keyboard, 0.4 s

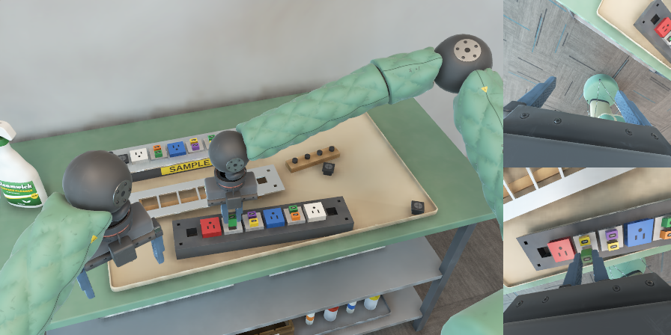R -38 909 758, 0 100 0, 98 -1 20, 19. L -199 691 459, 0 100 0, 83 0 55, 110. Camera 1004, 1 70 71, 100 -1 0

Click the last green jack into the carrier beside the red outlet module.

R> a1 f4 x11 L> s1
